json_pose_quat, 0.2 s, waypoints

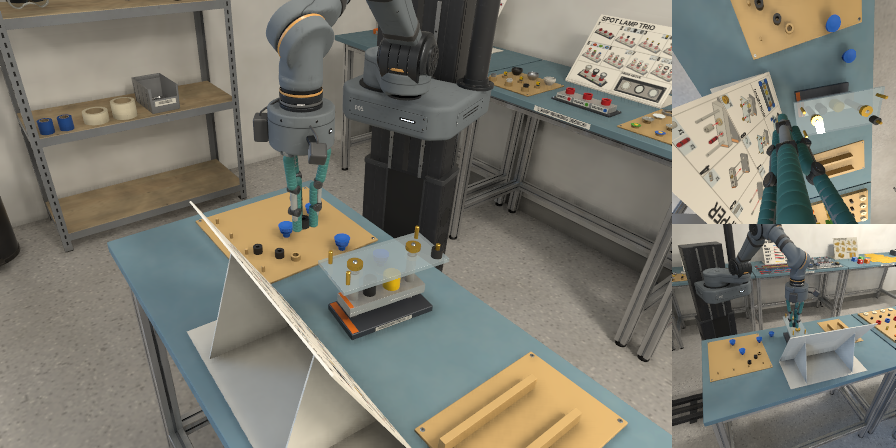R 592 151 215, 0 0 -100, -99 -11 0, 19. Base. Camera 1168 622 678, -69 -48 -54, -58 81 2
{"arm": {"position": [0.592, 0.151, 0.215], "rotation": [0.001, 0.743, -0.669, 0.001], "gripper": 0.019}, "base": [0.000, 0.000, 0.000]}

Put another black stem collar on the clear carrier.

{"arm": {"position": [0.589, 0.198, 0.225], "rotation": [-0.001, 0.744, -0.669, 0.000], "gripper": 0.013}}
